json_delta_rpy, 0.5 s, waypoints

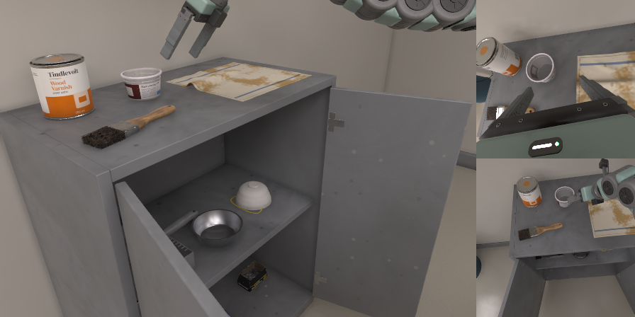R 816 267 523, 50 29 -81, 28 -94 -17, 110. Base. Camera 101 855 695, 60 -66 -45, -74 -67 -3

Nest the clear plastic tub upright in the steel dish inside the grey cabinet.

{"arm": {"position": {"x": 3.4, "y": 45.0, "z": 18.5}, "rotation": {"roll": -1.4, "pitch": -27.3, "yaw": 5.3}}, "base": {"forward": 0.1, "left": 0.0, "turn_left": 0.0}}
